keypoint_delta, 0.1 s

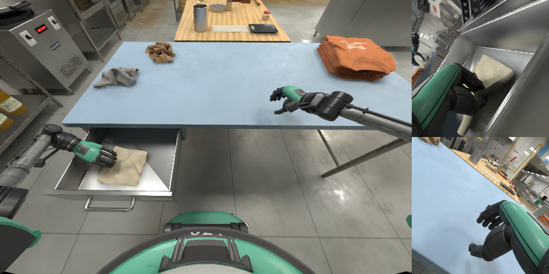R 296 411 437, -13 93 33, -13 -35 93, 45, tips 15 17 124, 21 77 125, 4 77 126, -13 77 122, -28 79 109. L -435 583 244, 31 95 6, -87 25 43, 3, tips 16 -40 123, 21 -58 125, 4 -58 125, -12 -57 122, -28 -60 109. Base. Head 0 48. Camera 1265, 0 83 55, 100 0 0

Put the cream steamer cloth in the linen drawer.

R500500500500502496499498504t500500500i500500500m500499500r500499500l500500500 L497498500485505508515496493t499514502i500492501m500492501r500491500l500492500 B500500500
